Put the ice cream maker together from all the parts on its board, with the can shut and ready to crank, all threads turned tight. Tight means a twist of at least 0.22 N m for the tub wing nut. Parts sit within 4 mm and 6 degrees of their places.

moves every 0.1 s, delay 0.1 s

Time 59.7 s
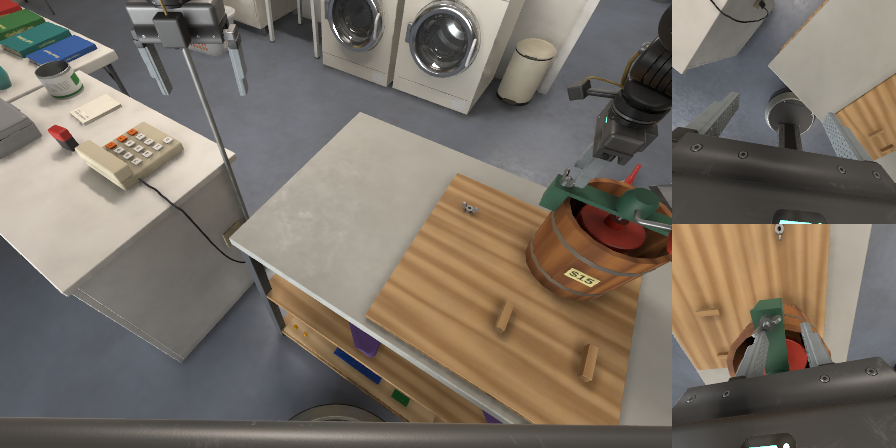C554 R613612361500600501545500589043e628523304 L448573371500600500600500499110e416495316

hold
R497501501
hold
hold
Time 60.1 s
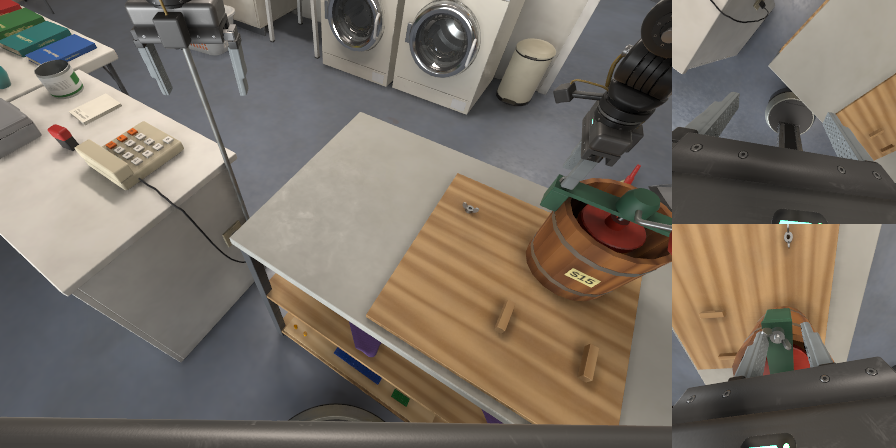C554 R610612361500600500542500591044e627523306 L448574371500600500600500499110e417495316

R498502496500500500486
R496504493500500500460
R497504494500500500460
hold
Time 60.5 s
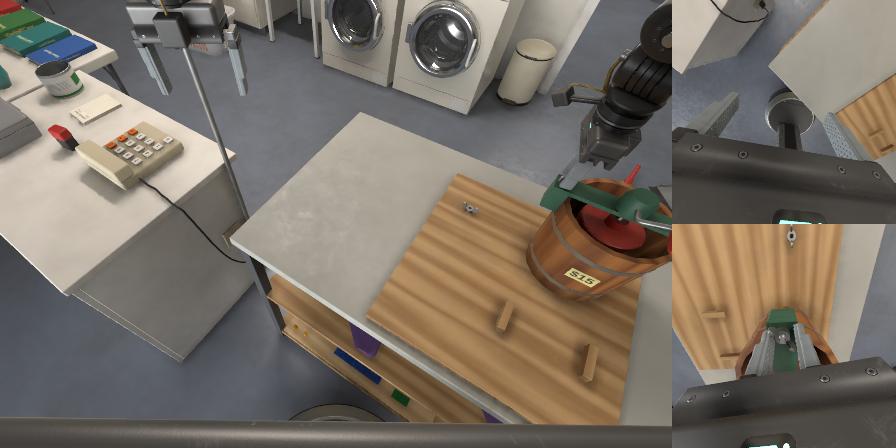C554 R609613360500600500542500591020e627523305 L448573371500600500600500499110e417495316

hold
R500501500500504500500
R500501500500520500500
R500501500500538500500
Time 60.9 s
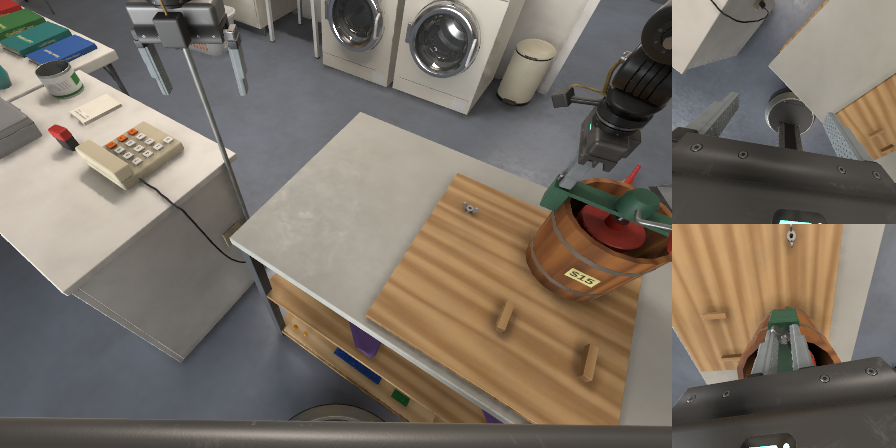C554 R608613360500600500547500588017e628524305 L448573371500600500600500499110e417495316

R500501500500548500500
R500501499500551500500
R500501499500551500500
R500501499499552500500e500500500
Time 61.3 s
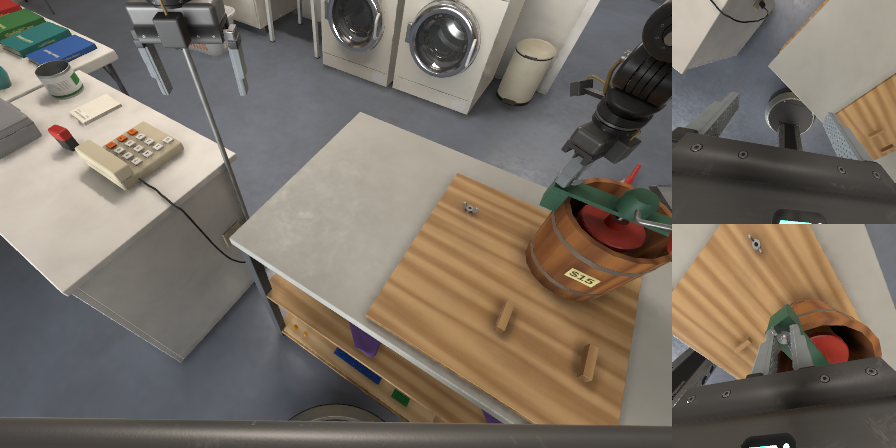C554 R608613360500600500591500541017e629527305 L448573371500600500600500499110e417495316

R499501499499552500500
R499501499500551500500e500500500
R499501499500552500500e500500500
R499501499499549501500e499497500
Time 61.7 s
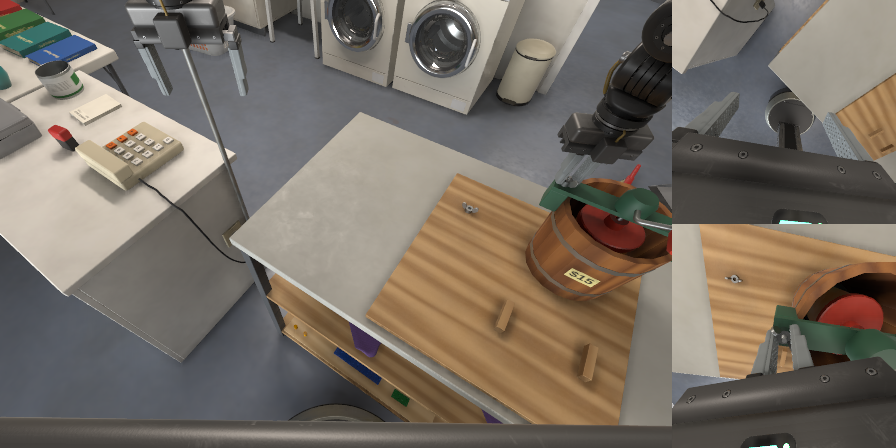C554 R609614360500600501596500472017e629527305 L448574371500600500600500499110e416495316

R498501499499533501500
hold
hold
hold
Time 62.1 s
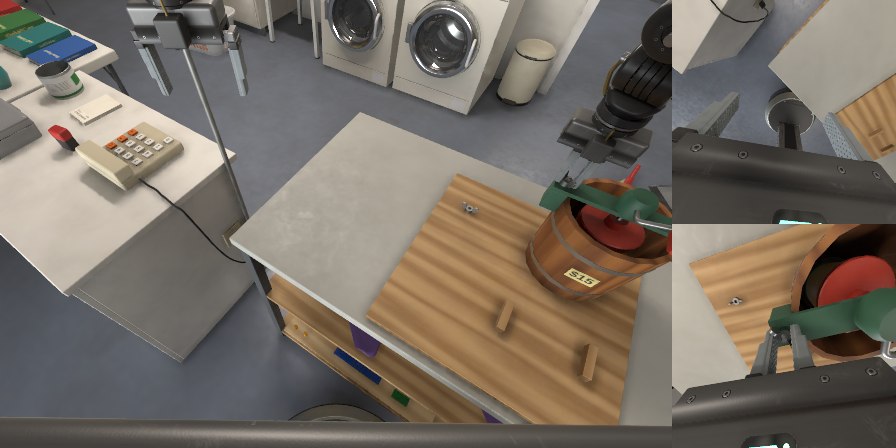C554 R609614360500600500581500441018e629526305 L448574371500600500600500499110e416495316

hold
R499501500500503500522
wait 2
R499500500500503501500
hold
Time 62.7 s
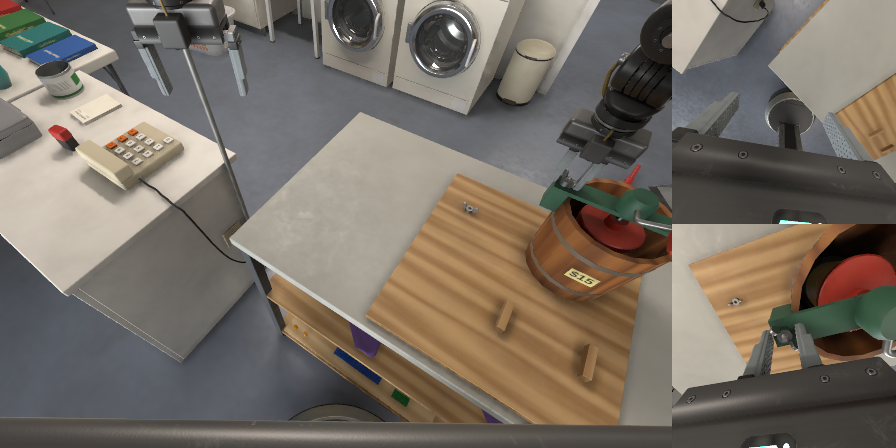C554 R609614360501600500580500440037e629527305 L448574371500600500600500499110e417495316

hold
R500492500
R500477500
R496469503500496500500e492477499
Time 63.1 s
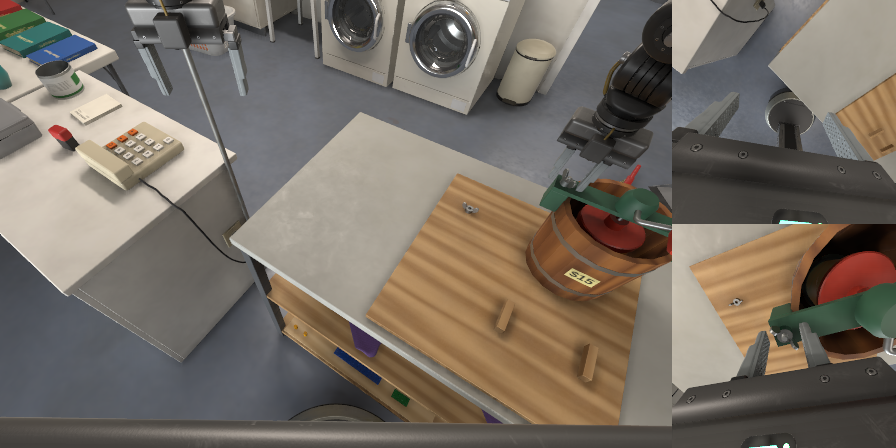C554 R609613360500600500579500438040e629526305 L448574371500600500600500499110e417495316

R492472507499489500500e485475504
R485482514499482500500e478482512
R478494522500476500500
R475507526500474500500
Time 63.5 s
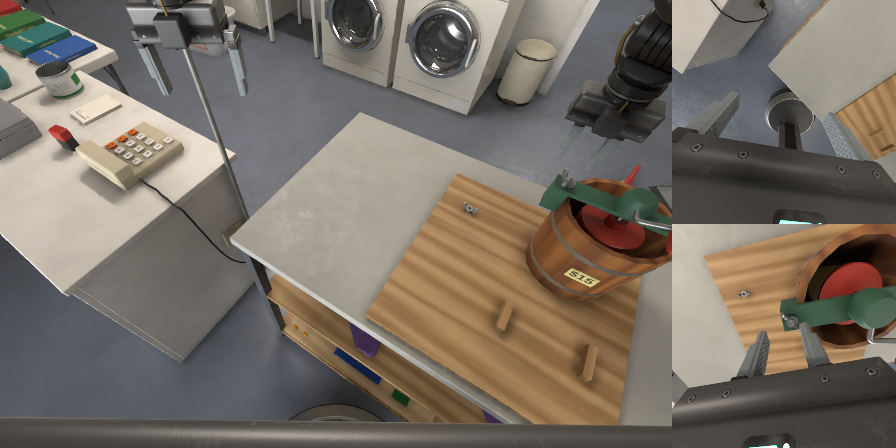C554 R606602363500600500586500450040e624518307 L448573371500600500600500499110e417495317

R477517524500474500500
R483525518500474500503
R487529513501473500500
R489533511501472500500e489522514
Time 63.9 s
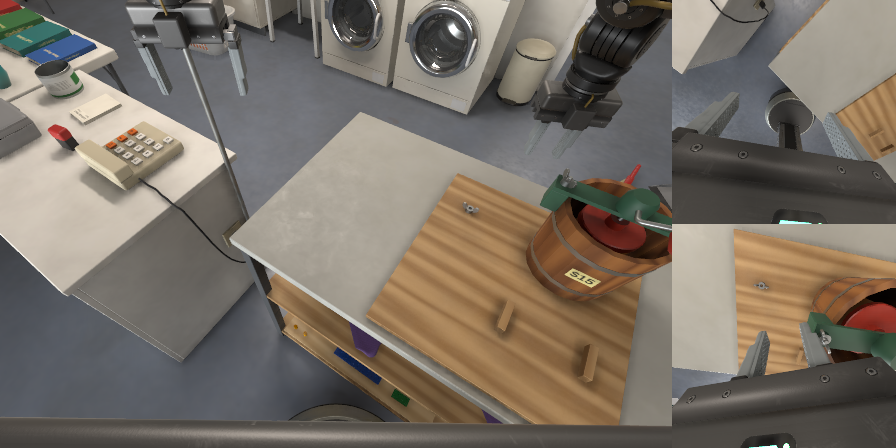C554 R597608372500600499599500484040e613520315 L448574371500600500600500499110e417495316

R490538510501472500500e490528514
R490542510500472500500e490532513
R490544510500471500500e489533512
R490543510501472500500e488533511
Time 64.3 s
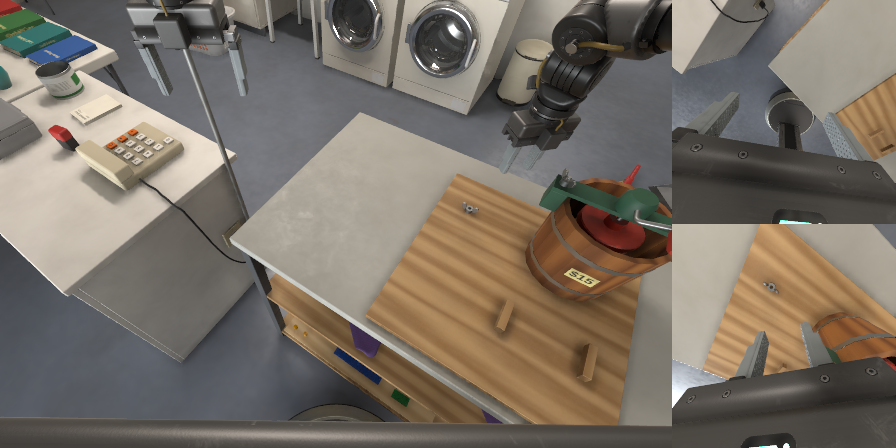C554 R592623376500600499597500524043e608531321 L448574371500600500600500499110e417495316

R490543510501472500500e485534511
R491543509501472500500e483533510
R491543509501472500500e480532510
R492539508500474500500e479533507
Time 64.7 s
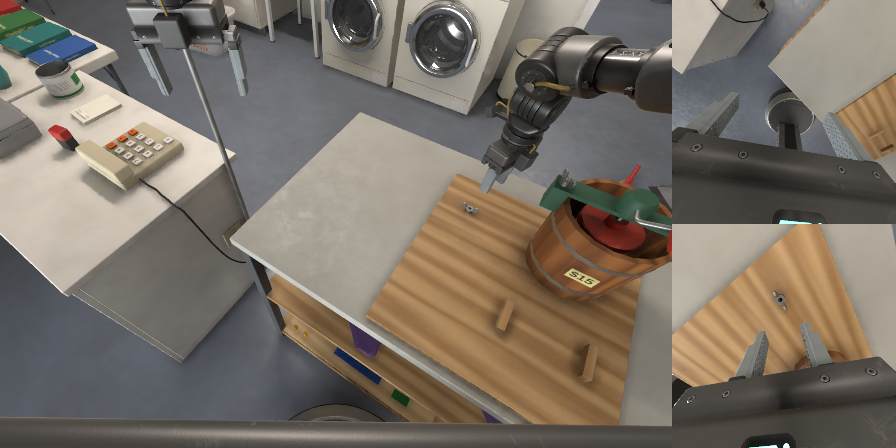C554 R588641380500600500580500560043e601545326 L448574371500600500600500499110e417495316

R493531507500479500500
R495521505501487500500
R498508502501494500500
hold
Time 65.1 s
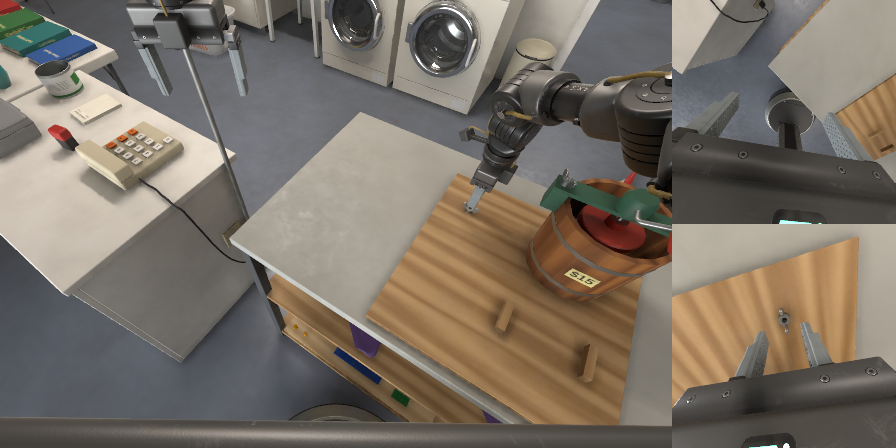C554 R585654383500600500558501581043e593555328 L448574371500600500600500499110e417495316

hold
hold
hold
hold
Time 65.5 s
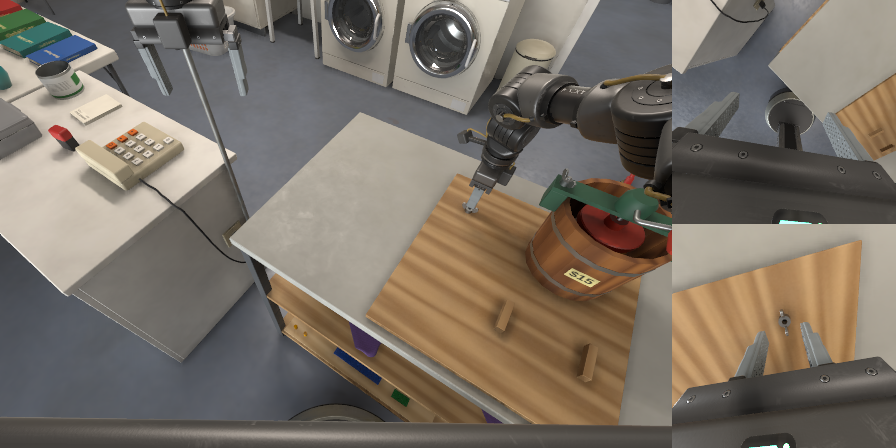C554 R585655383500600500557500582043e593556329 L448574371500600500600500499110e417495316

R500500501
hold
hold
hold
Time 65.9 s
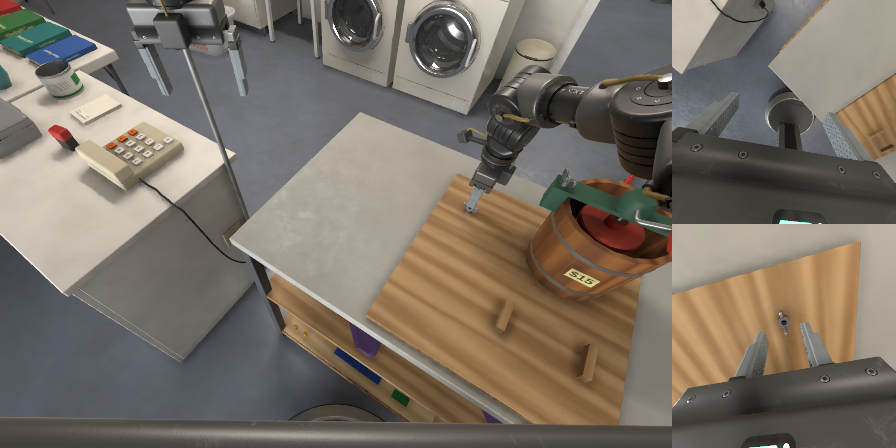C554 R585655384500600500557500582043e593556329 L448574371500600500600500499110e417495316

R500511500
R500523500e491523501
R499529499500499500500e489528499
R499525499
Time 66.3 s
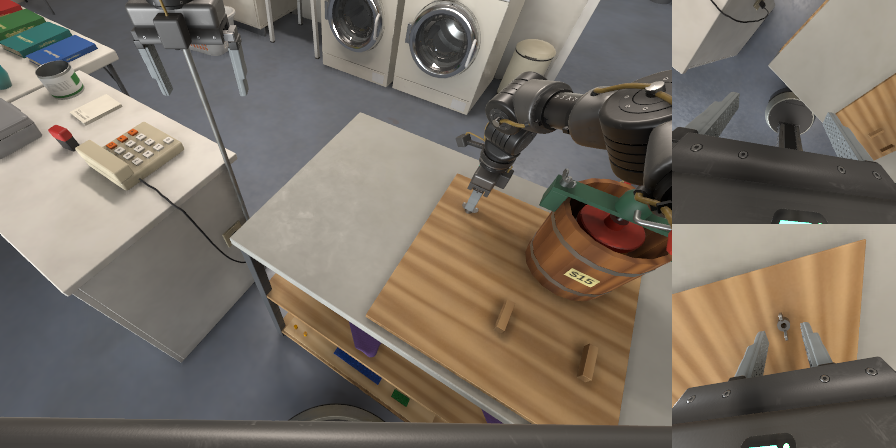C554 R585659384500600500557500582043e591560329 L448574371500600500600500499110e417495316

R500515500
hold
hold
R500500500500500500460
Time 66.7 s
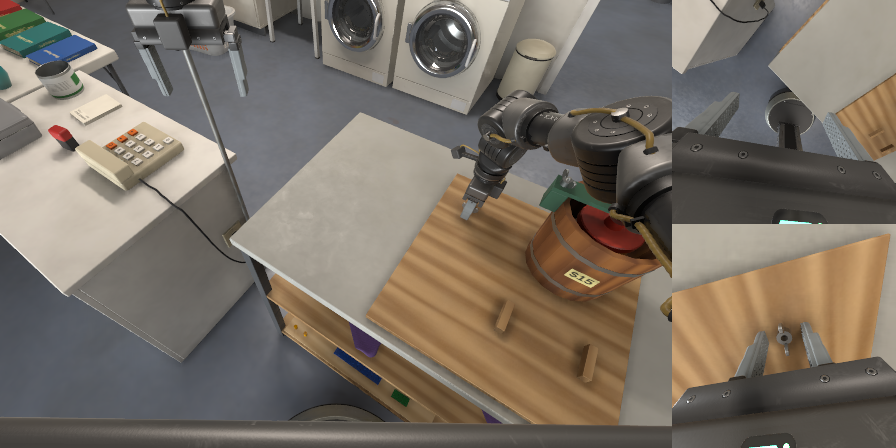C554 R585666383500600500556500583043e588566328 L448574371500600500600500499110e417495316

R500500500500500500460
R500500500500500500460
R500500500500500500468
hold
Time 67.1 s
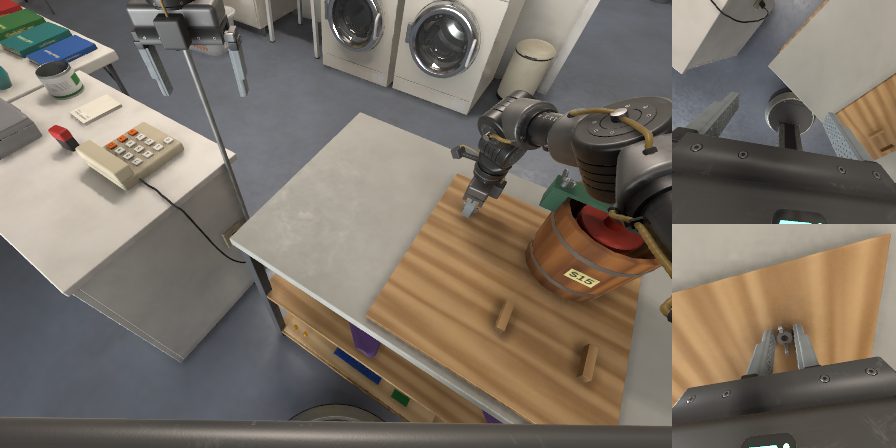C554 R585666383500600500556500583018e588566328 L448574371500600500600500499110e417495316

R500500499
hold
hold
hold
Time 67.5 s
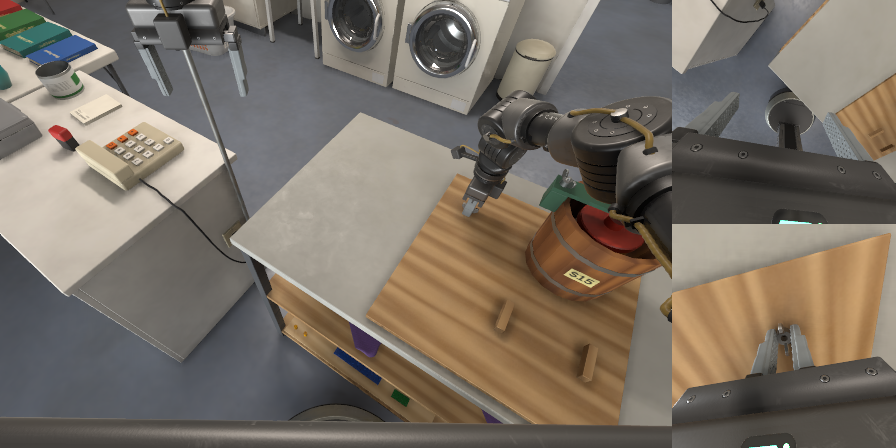C554 R585666383500600500556500583018e588567328 L448574371500600500600500499110e417495316

R500484500
R500467500500502500500
R500453500500506500500
R500448499500510500500
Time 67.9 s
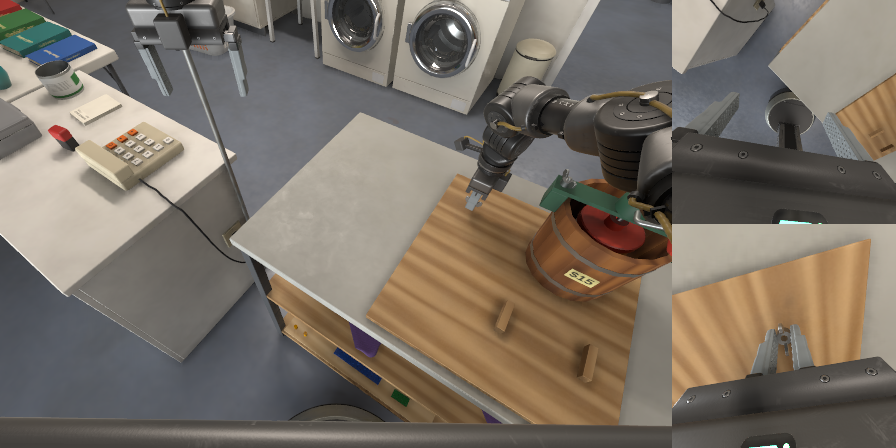C554 R585658383500600500558500581018e592561328 L448574371500600500600500499110e417495316

R500444500500512500500
R500443500499512500500
R500444499499512500500
R499444500499513500500
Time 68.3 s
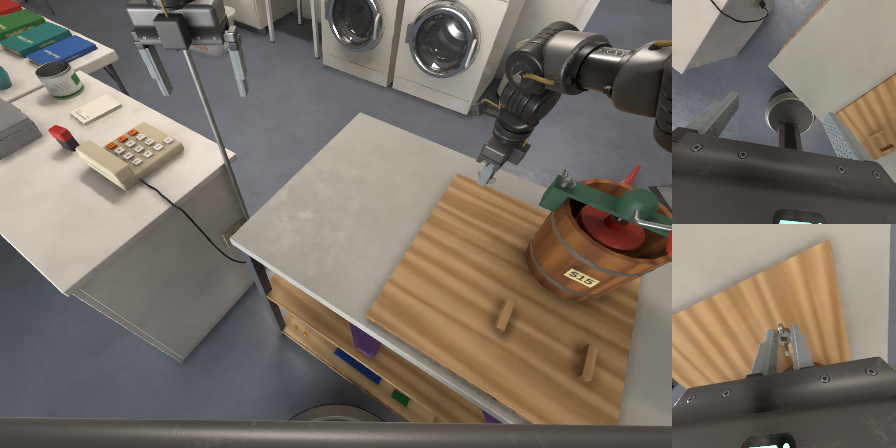C554 R585635384500600501570500571018e598547327 L448574371500600500600500499110e417495316

R500444499499513500500e499462496
R499445500499512500500e495459495
R500445500500512500500e493459495
R500447500500512500500e491461494
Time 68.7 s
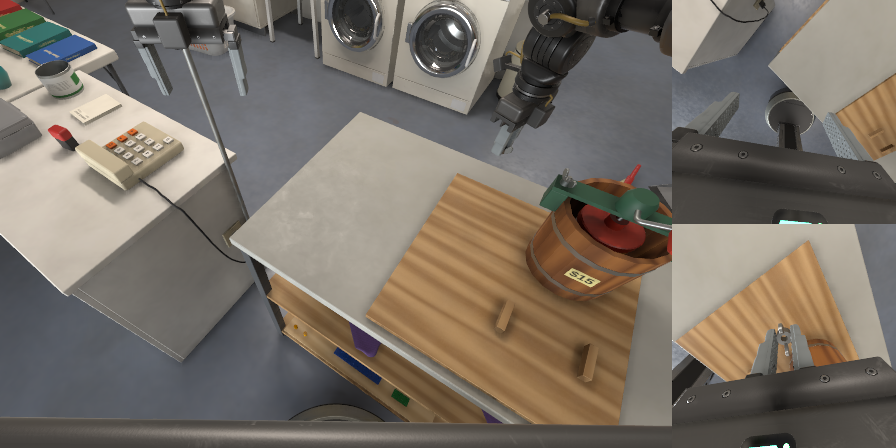C554 R585613384500600500582500557018e599531325 L448574371500600500600500499110e417495316

R500459499500509500500e491469495
R500472499499506500500e492482497
R500485500
R500495500500502500500
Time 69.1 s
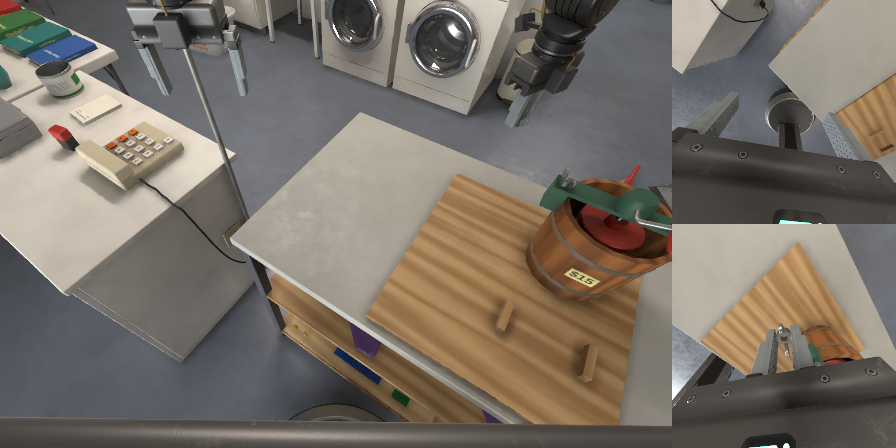C554 R585597383500600500588500547018e596518323 L448574371500600500600500499110e417495316

hold
hold
hold
B500500496
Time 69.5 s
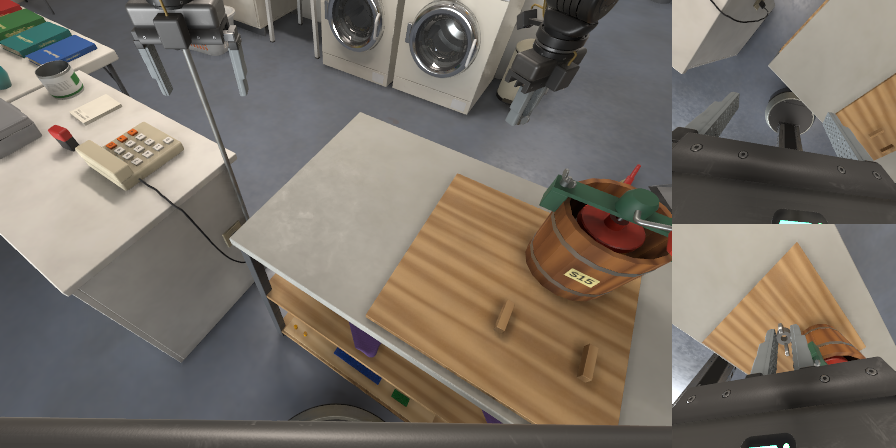C554 R585597383500600500589500546018e596518323 L448574371500600500600500499110e417495316

B500500483
B500500465
R504501500 L504499500 B500500450
R506501499 B500500441
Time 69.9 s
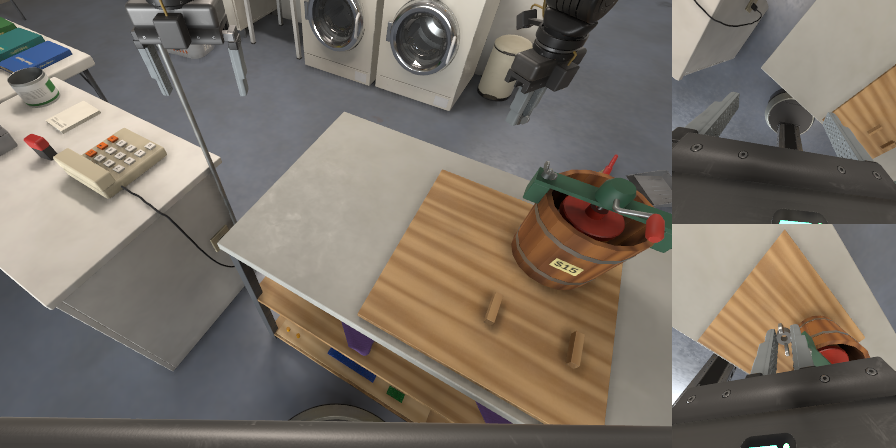C554 R585596383500600500589500546018e595518325 L448574371500600500600500499110e416495314

B500500438
B500500443
L498500499 B500500452
B500500466
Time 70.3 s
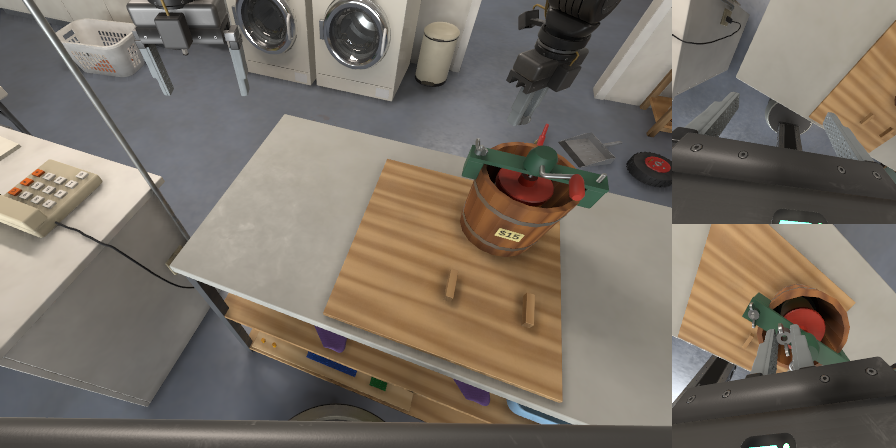C554 R586597383499600500589500546018e593518324 L448573371500600500600500499110e414495315

R497499500 L497501500 B500500484
R497499501 L497500500
hold
hold
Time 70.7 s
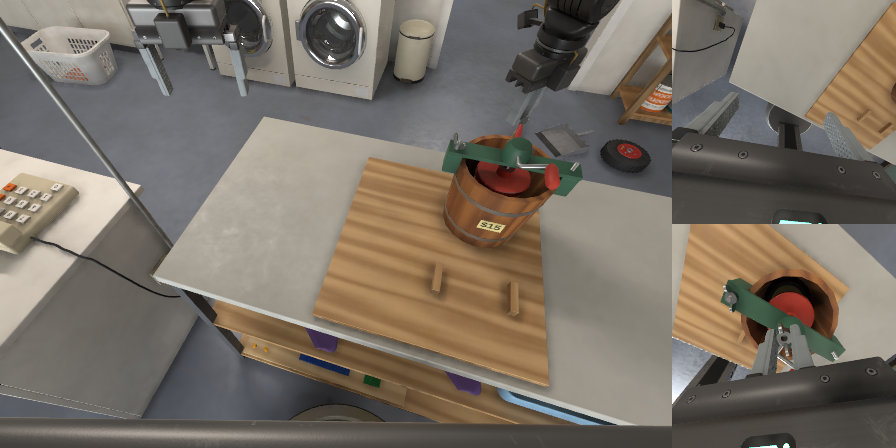C554 R585597384500600500589500546018e596518323 L448574371500600500600500499110e417495316

hold
hold
hold
hold
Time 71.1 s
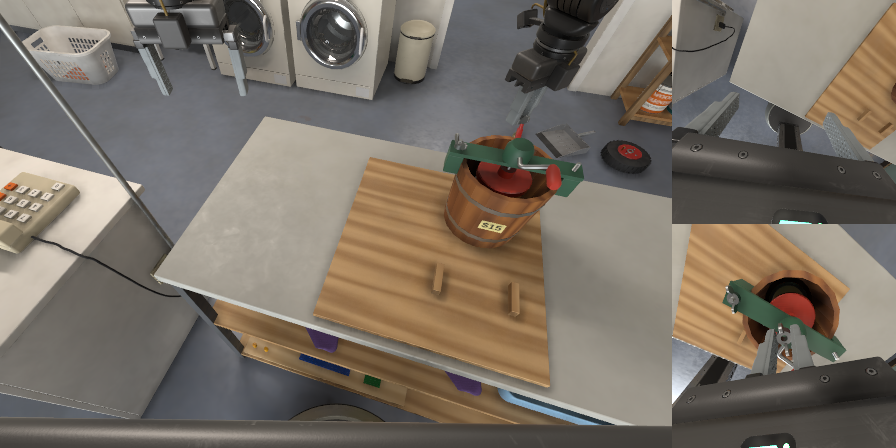C554 R585597384500600500589500546018e595518323 L448574371500600500600500499110e417495316

R499500500
hold
hold
R504490498
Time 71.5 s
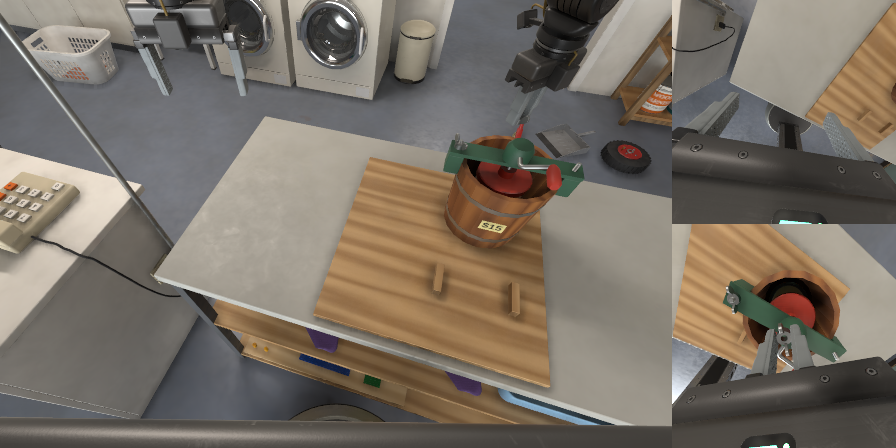C554 R585597384500600500589500546018e596518323 L448574371500600500600500499110e417495316

R510482495e504483492
R523489489
R535505482
R543515480
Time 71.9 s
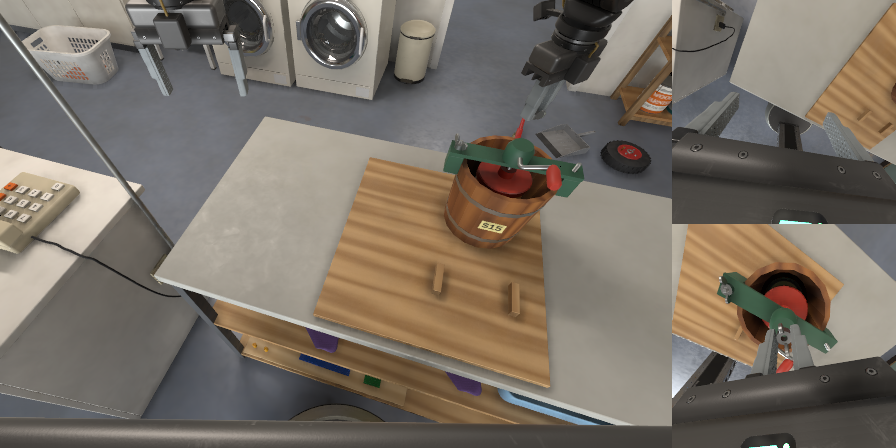C554 R592593381500600500589500546018e599514320 L448574371500600500600500499110e417495316

R544517481
R543517481500501500500
R539515481
R531511484
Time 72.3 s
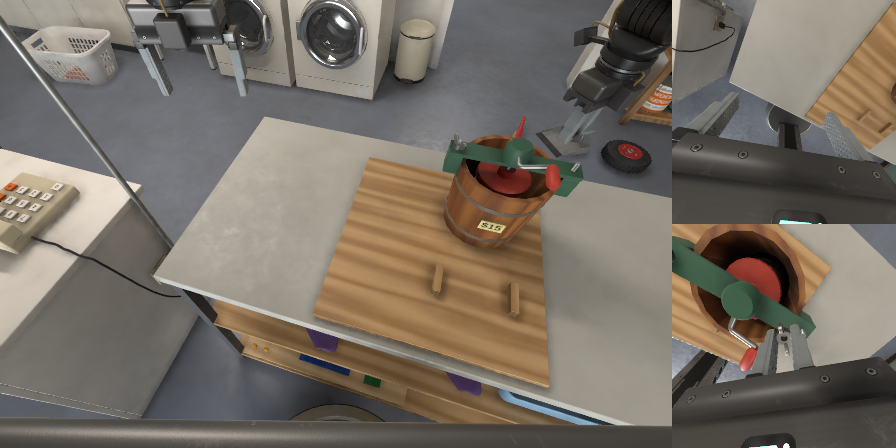C554 R609600373500600500589500546018e614516313 L448574371500600500600500499110e416495316

R522508489
R512504495
hold
R500500500
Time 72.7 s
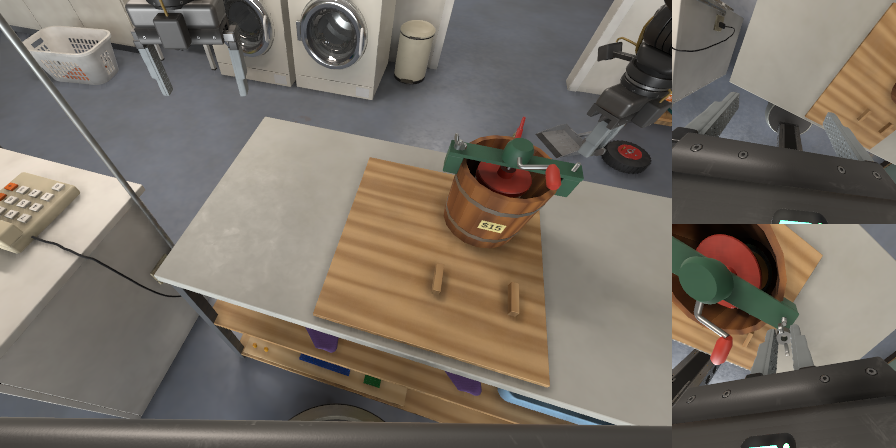C554 R617603369500600500589500545018e621519309 L448574371500600500600500499110e416495316

hold
hold
hold
R500506500
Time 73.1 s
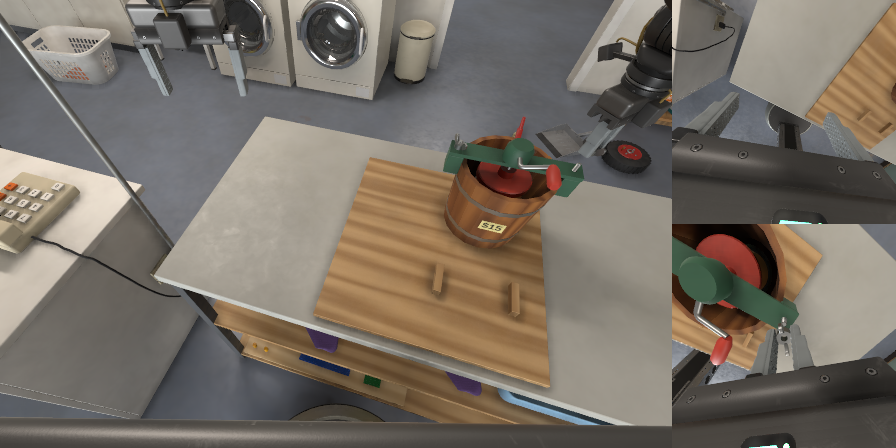C554 R617603369500600500589500545018e622519309 L448574371500600500600500499110e417495316

R500512500
R500515500
R500513500
R500510500
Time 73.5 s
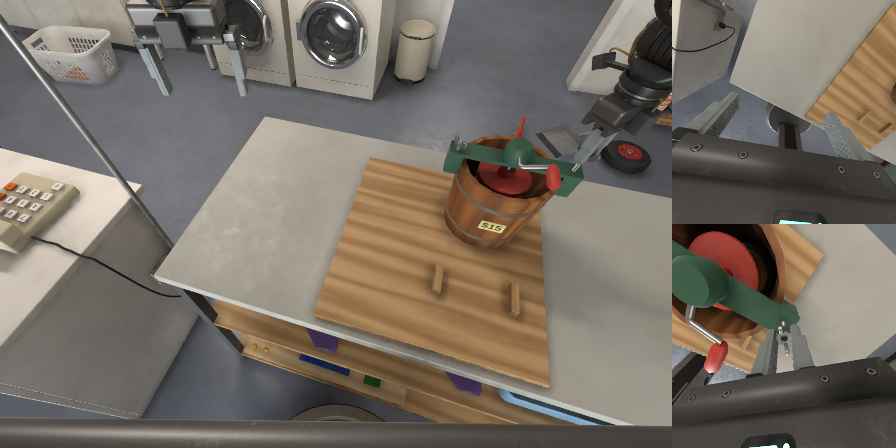C554 R617608369500600500589500546018e622521309 L448574371500600500600500499110e417495316

R500507500
R500506499
R499506499
hold
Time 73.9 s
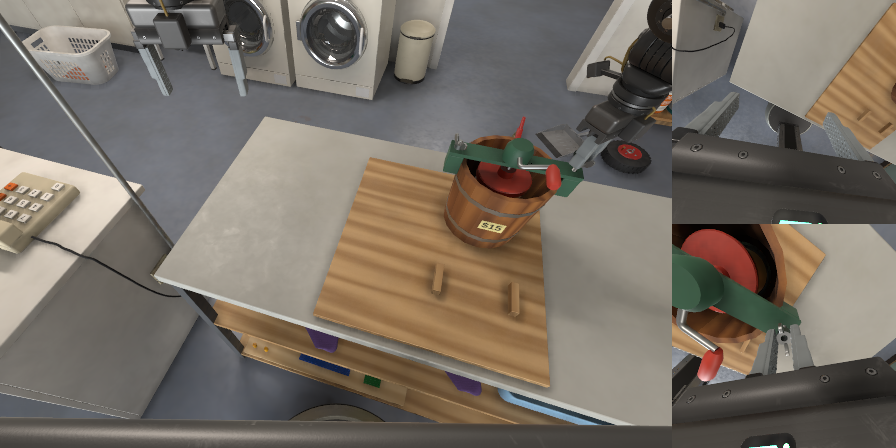C554 R617611369500600500589500546018e622523310 L448574371500600500600500499110e417495316

R500502500
hold
hold
hold
R500503500
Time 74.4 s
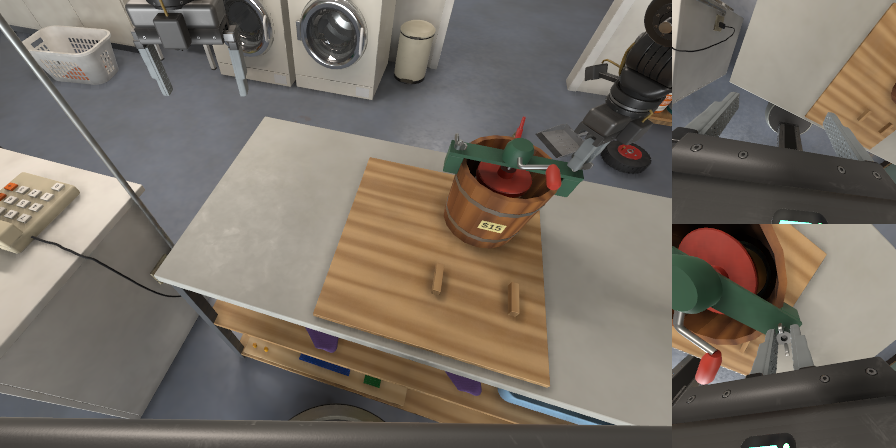C554 R617612369500600500589500545018e622524310 L448574371500600500600500499110e417495316

R500506500500502500500
R500506499500515500500
R500503499500530500500
R500501499500538500500
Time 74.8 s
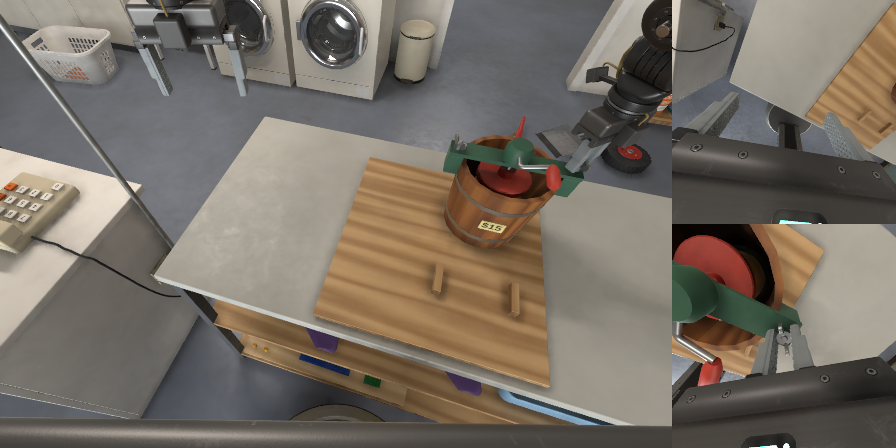C554 R617613369500600500594500533018e623525310 L448574371500600500600500499110e417495316

R500501499500540500500
R500501499500540500500
R500501499500537500526
R499501499500524500500
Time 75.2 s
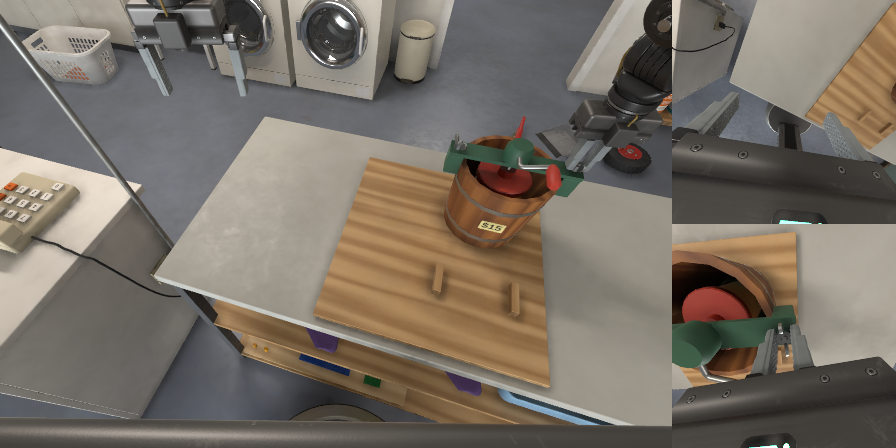C554 R617613369500600500598500478018e624528310 L448574371500600500600500499110e417495316

hold
hold
R502499501
R511496507500497500500
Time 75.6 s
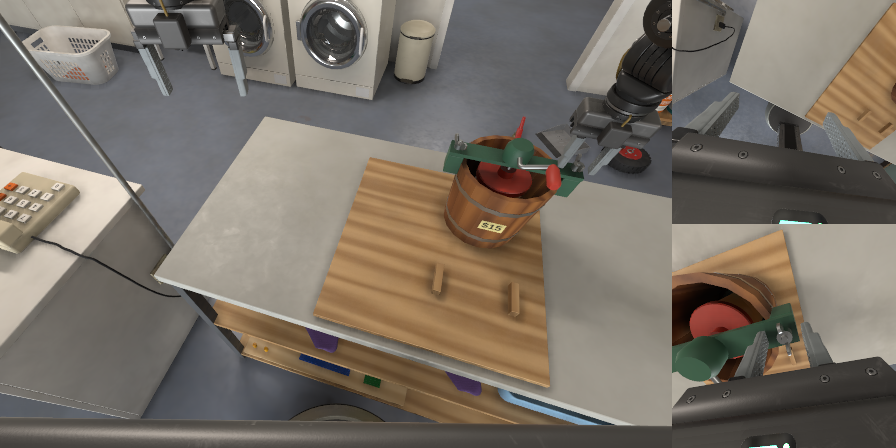C554 R617613369500600500594500465044e624529310 L448574371500600500600500499110e417495316

R521492512500494500500
R525492509500493500500
R523494500500493500500
R517496488500493500500
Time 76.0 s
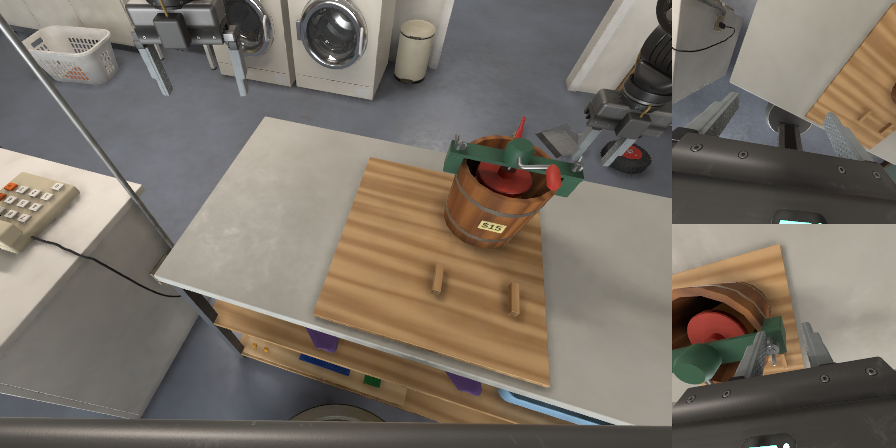C554 R625611372500600500596500472044e622529312 L448574371500600500600500499110e417495316

R510498478500493500500
R500499474500492500500
R490500476500492500500
R481500486499492500500
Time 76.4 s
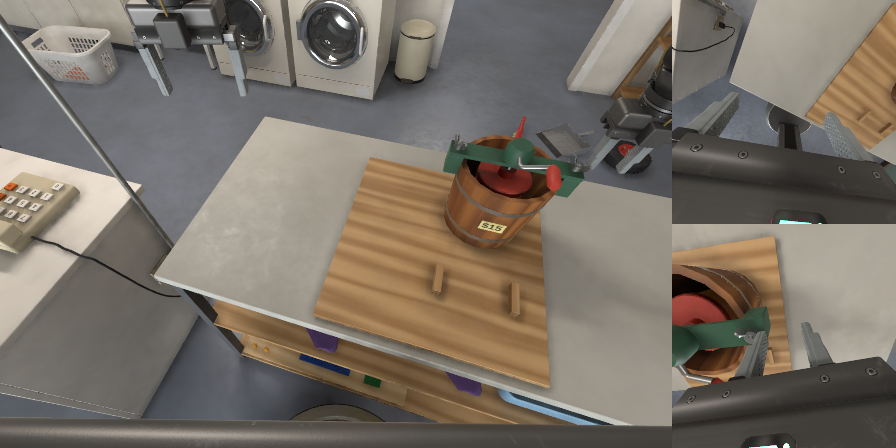C554 R627611364500600500598500482044e628527306 L448574371500600500600500499110e416495316

R478499499499493500500
R480500513499493500500
R486500523500492500500
R496500528500492500500
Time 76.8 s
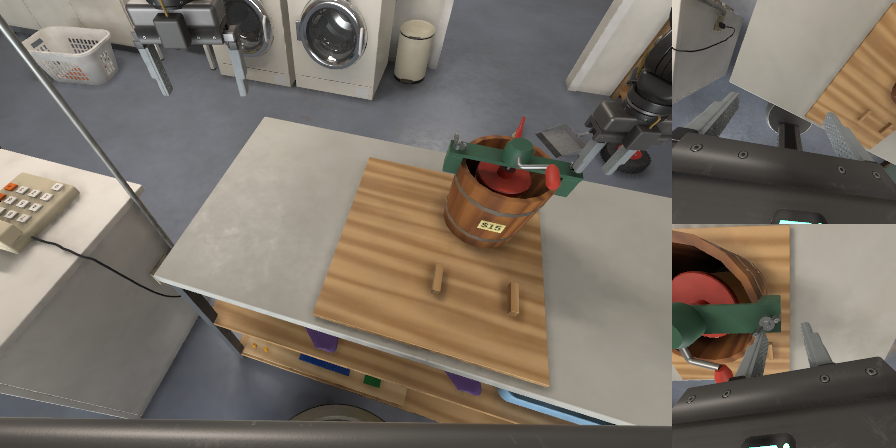C554 R620611365500600500600500492043e628526306 L448574371500600500600500499110e417495316

R506500528501493500500
R516500520501493500500
R521500507500493500500
R520500493500493500500
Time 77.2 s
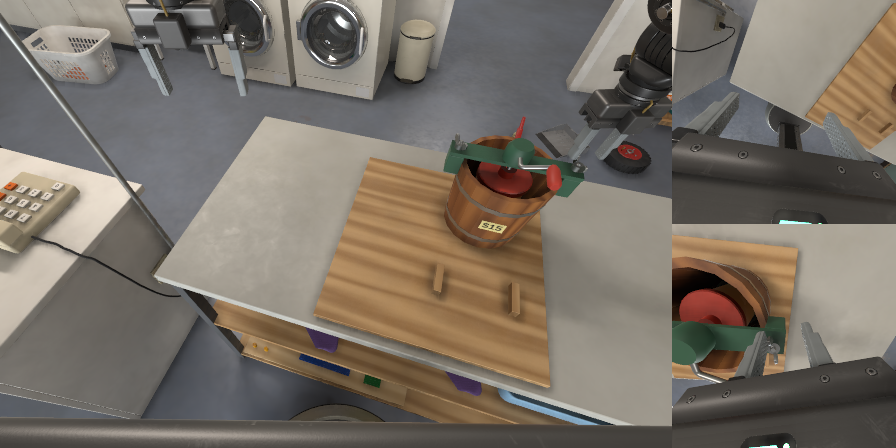C554 R624610374500600500600500503044e619528314 L448574371500600500600500499110e417495316

R516501482501493500500
R508501475501493500500e526491477
R498500474500492499500
R488500481499492499500
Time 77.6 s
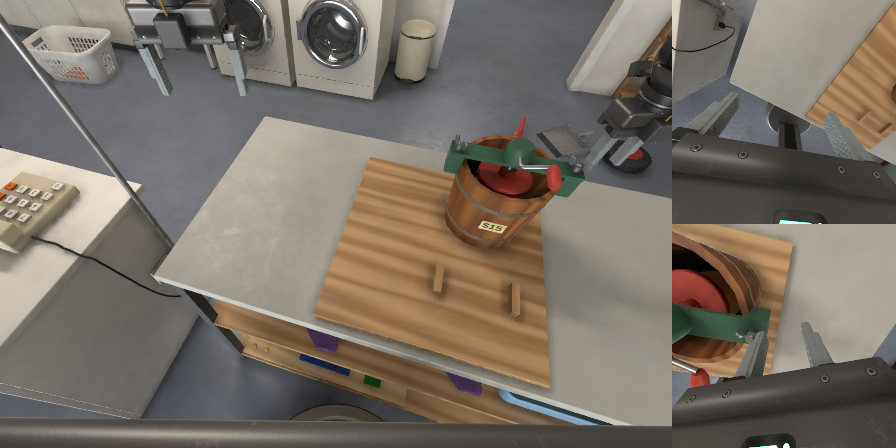C554 R628611368500600500599500513043e624526309 L448574371500600500600500499110e417495316

R480499492500492500500
R477499507500493500500
R479500518500493500500
R488500525499492501500
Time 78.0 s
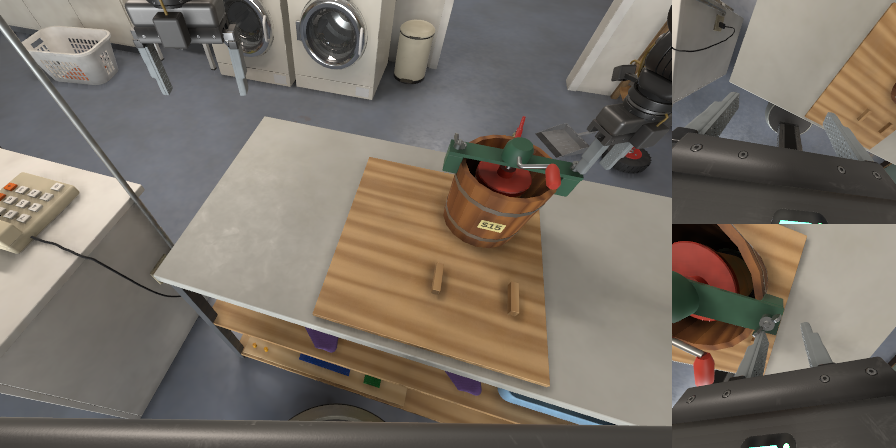C554 R621611367501600500597499523043e626524306 L448573371500600500600500499110e416495316

R497500529500492501500
R508500524500493500500
R517500514501493500500
R521500499501493500500
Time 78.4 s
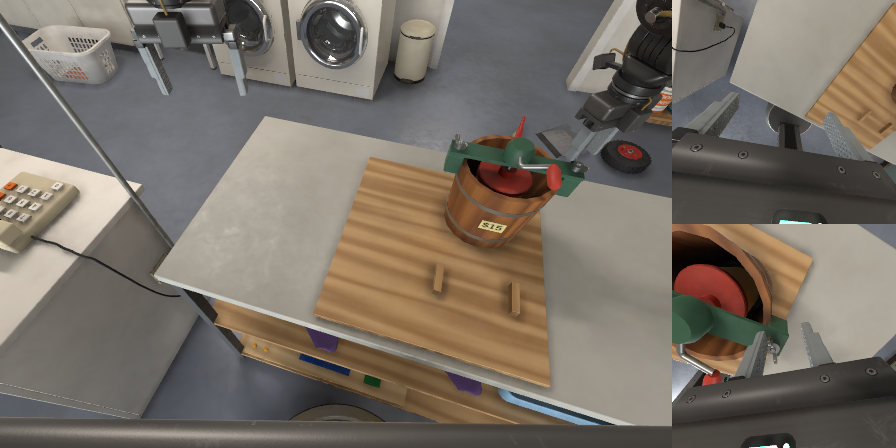C554 R621611376500600499594500534044e616526315 L448574371500600500600500499110e417495316

R521500487501493500500
R515500479500493500500
R506500475500493500500
R493500478500492500500
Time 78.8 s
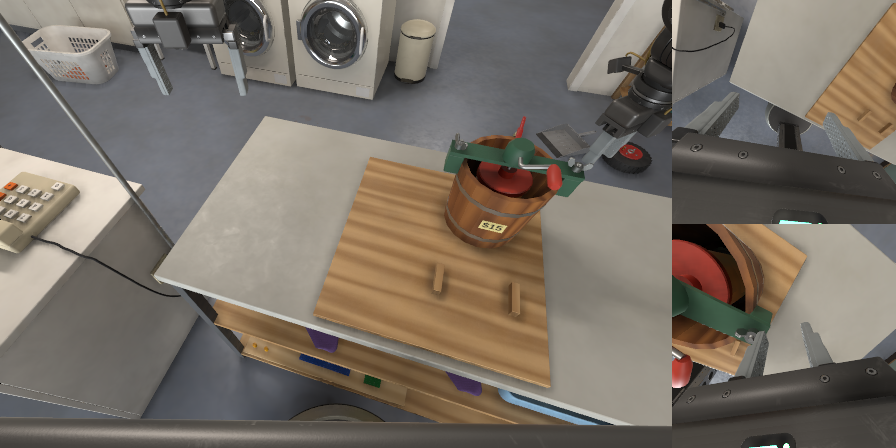C554 R628611371500600500590500543043e620525312 L448573371500600500600500499110e417495316

R483500486500492500500
R477499499499493500500
R476499510499493500500
R480500521499492500500
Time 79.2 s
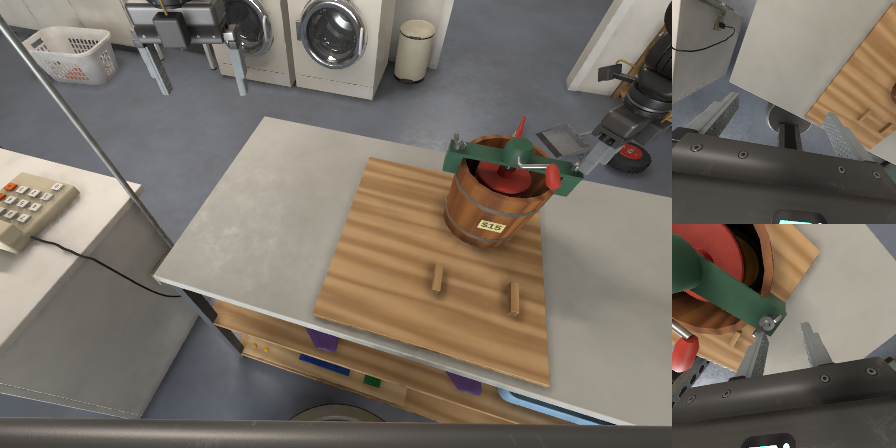C554 R621611368500600500585500552043e624523308 L448573371500600500600500499110e416495316

R488500527500492500500e473509523
R500500526500493500500
R511501518500493500500
R520501507501493500500
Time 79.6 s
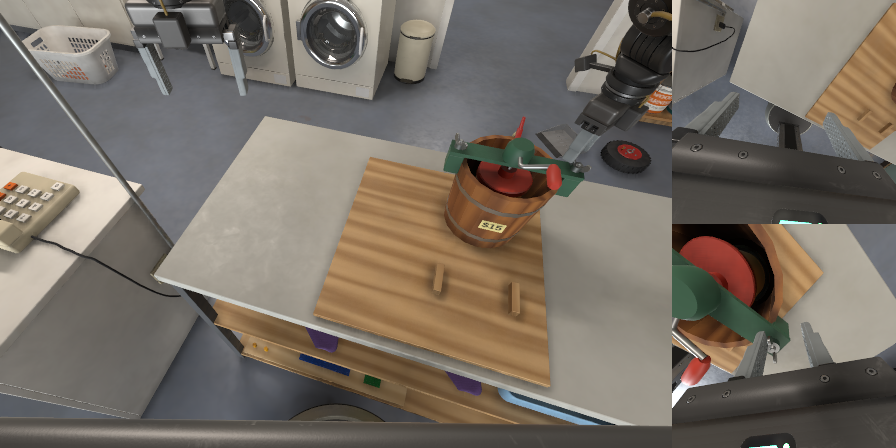C554 R619611377500600499579500561044e615526316 L448574371500600500600500499110e417495316

R524500495501493500500
R521500484501493500500
R513500478500493500500
R500500477500492500500e526497480
